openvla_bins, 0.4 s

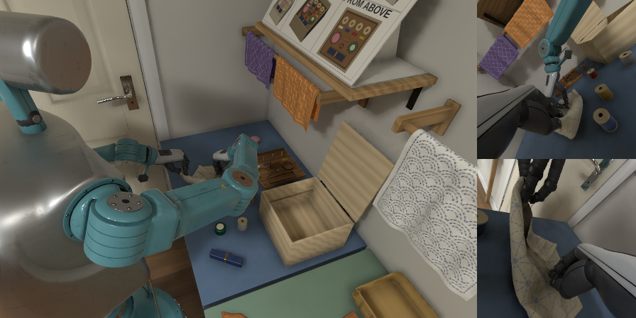R -66 57 1127, -3 74 68, -70 -50 51, 0, tips 13 47 120, 22 54 124, 4 55 123. L -197 49 1021, 25 61 75, -83 54 -16, 0, tips 13 -47 123, 22 -50 126, 4 -50 126. Base. Camera 807, 2 -75 -67

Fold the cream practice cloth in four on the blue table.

128 126 126 128 128 128 0 128 129 128 128 128 128 128 127 128 128 128 128 128 128 128 0 128 128 128 128 128 128 128 128 128 128 128 128
